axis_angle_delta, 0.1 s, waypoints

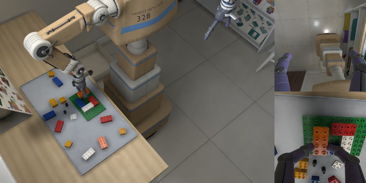R 47 -432 69, 0 0 -100, 100 2 0, 25, tips 0 -20 145, 0 21 146. L 384 143 496, 0 0 -100, 0 -100 0, 126, tips 0 75 146, 0 -74 147. Base. Camera 878 -799 1458, -39 38 -84, 62 78 6

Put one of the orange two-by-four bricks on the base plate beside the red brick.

right position: 1.0 0.9 -0.6; rotation: 0.42 0.29 0.86 0.3; gripper: 1.1; thumb: 0.0 2.9 -1.5; index: 0.0 -4.3 -2.6
left position: 0.0 0.0 0.0; rotation: -0.87 -0.47 0.16 0.1
base: 0.0 0.0 0.0
